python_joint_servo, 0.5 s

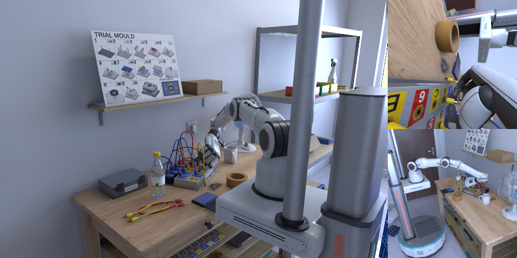R joints 36 78 40 -92 -144 25, 612 -220 65, 33 68 -65, -91 41 -3, 6, tips 23 47 156, 25 87 158, 9 63 90, -14 61 80, -32 59 72. Torso joints 554. Base. Camera -328 839 641, 65 -71 -25, -74 -68 0
arm.servo_j([0.634, 1.370, 0.691, -1.614, -2.517, 0.436])
arm.gripper.move(0.006)
arm.move_thumb(0.023, 0.047, 0.156)
arm.move_index(0.025, 0.087, 0.158)
arm.move_middle(0.009, 0.063, 0.090)
arm.move_ring(-0.014, 0.061, 0.080)
arm.move_little(-0.032, 0.059, 0.072)
torso.move(0.554)
base.move(0.000, 0.000, 0.000)

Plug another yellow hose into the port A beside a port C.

arm.servo_j([0.625, 1.382, 0.653, -1.530, -2.600, 0.536])
arm.gripper.move(0.009)
arm.move_thumb(0.024, 0.045, 0.155)
arm.move_index(0.025, 0.089, 0.156)
arm.move_middle(0.008, 0.062, 0.105)
arm.move_ring(-0.014, 0.057, 0.090)
arm.move_little(-0.030, 0.056, 0.081)
